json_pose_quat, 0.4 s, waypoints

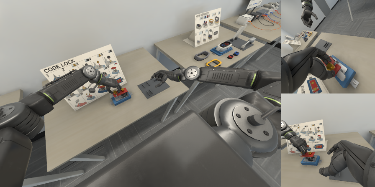R 396 -302 193, 13 75 -64, 98 -17 0, 32, tips 12 8 104, 12 70 105, 5 37 62, -8 34 55, -18 33 50. L 514 -88 108, 0 -1 -100, 30 95 -1, 26, tips 13 -20 104, 20 -59 106, 6 -58 105, -8 -34 55, -18 -33 50. Base. Camera 115 -39 627, 48 -29 -83, -52 -86 0
{"right": {"position": [0.396, -0.302, 0.193], "rotation": [0.272, -0.695, -0.582, -0.324], "gripper": 0.032, "thumb": [0.012, 0.008, 0.104], "index": [0.012, 0.070, 0.105], "middle": [0.005, 0.037, 0.062], "ring": [-0.008, 0.034, 0.055], "little": [-0.018, 0.033, 0.050]}, "left": {"position": [0.514, -0.088, 0.108], "rotation": [0.001, 0.154, 0.988, -0.004], "gripper": 0.026, "thumb": [0.013, -0.020, 0.104], "index": [0.020, -0.059, 0.106], "middle": [0.006, -0.058, 0.105], "ring": [-0.008, -0.034, 0.055], "little": [-0.018, -0.033, 0.050]}, "base": [0.000, 0.000, 0.000]}

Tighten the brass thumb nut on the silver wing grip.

{"right": {"position": [0.397, -0.302, 0.193], "gripper": 0.033, "thumb": [0.013, 0.008, 0.104], "little": [-0.017, 0.033, 0.048]}, "left": {"gripper": 0.021, "thumb": [0.013, -0.024, 0.104], "index": [0.020, -0.053, 0.106], "middle": [0.006, -0.053, 0.105]}, "base": [0.000, 0.000, 0.001]}
